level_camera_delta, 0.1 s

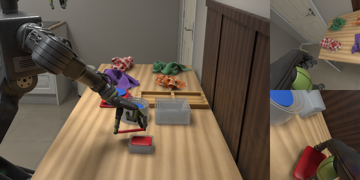R -21 537 952, 11 93 -36, 97 -2 24, 95, tips 16 -9 124, 24 101 126, 6 100 126, -9 40 58, -21 39 53. L -454 145 1722, 0 100 0, -78 0 -62, 55, tips 15 -12 124, 21 -82 126, 4 -82 125, -12 -83 122, -27 -84 109. Base. Camera 591, 0 37 93, 100 0 0

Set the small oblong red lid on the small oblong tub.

R524489473524521503485t500514503i500495501m500497500r500501499l500501499 L499500499t500500500i500500500m500500500r500500500l499499500 B500500500
